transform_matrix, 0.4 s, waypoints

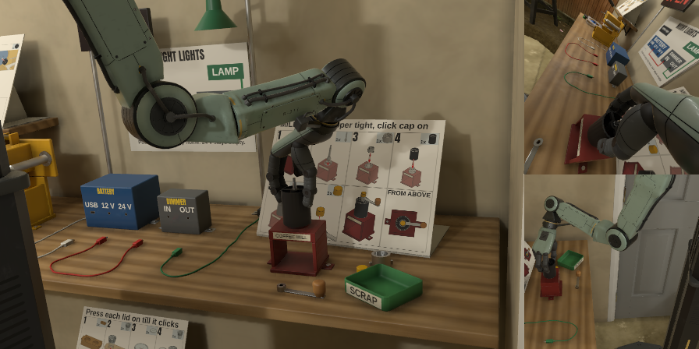R 516 -67 155, 0 0 -100, 18 98 0, 50, tips 21 21 149, 32 89 150, 9 90 150, -14 52 68. Camera -367 -731 494, 74 63 -25, 63 -77 -8
matrix: -0.984 0.178 0.005 0.516 0.178 0.984 0.000 -0.067 -0.005 0.001 -1.000 0.155; gripper: 0.050; thumb: 0.021 0.021 0.149; index: 0.032 0.089 0.150; middle: 0.009 0.090 0.150; ring: -0.014 0.052 0.068

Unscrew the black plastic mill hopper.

matrix: -1.000 0.023 -0.005 0.516 0.023 1.000 0.002 -0.067 0.005 0.002 -1.000 0.156; gripper: 0.035; thumb: 0.021 0.052 0.142; index: 0.029 0.075 0.147; middle: 0.008 0.075 0.146
